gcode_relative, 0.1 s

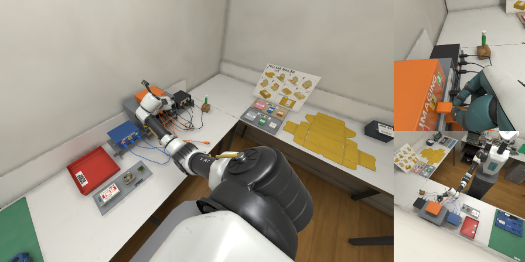R 645 -430 246, 68 -7 -73, -21 -97 -10, 0, tips 14 40 123, 17 55 125, 6 45 64, -10 42 57, -22 41 52. Base. Head -50 48. Camera 43 -65 748, 43 -51 -75, -77 -64 0

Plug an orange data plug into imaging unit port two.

M100 (middle) 0.0 -0.4 1.2
M100 (ring) 0.1 -0.8 1.6
